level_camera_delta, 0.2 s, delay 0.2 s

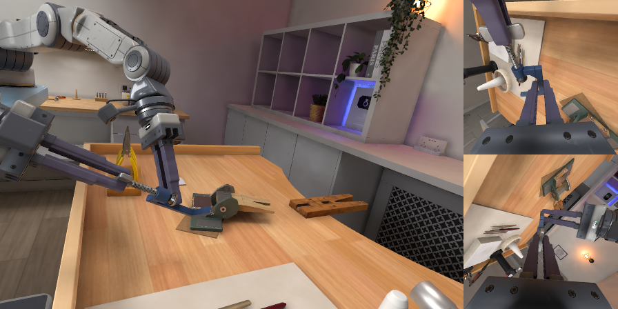R -136 152 343, 82 42 38, 6 -73 69, 8. L -72 207 413, 35 83 -43, -57 55 61, 11. Camera 321, 4 27 96, 99 -14 0

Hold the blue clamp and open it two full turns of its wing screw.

R500499500500500500524 L500500500500501499489
